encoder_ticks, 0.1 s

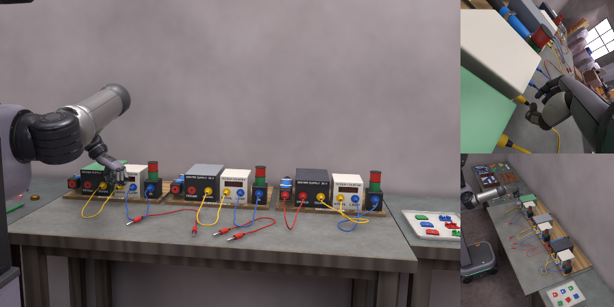R joints 107 9 49 72 100 92 -27, 547 -98 61, 6 0 -100, -14 -99 -1, 4, tips 15 27 90, 15 52 91, 5 36 60, -9 35 53. Torso joints 708. Base. Camera -897 -689 469, 97 14 -19, 15 -99 1
3263,2149,2602,2862,3186,3090,1736,4,15,27,90,15,52,91,5,36,60,-9,35,53,708,0,0,2048

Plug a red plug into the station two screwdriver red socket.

3270,2183,2626,2821,3311,3180,1906,8,15,24,90,14,54,92,5,36,62,-9,34,55,708,0,0,2048
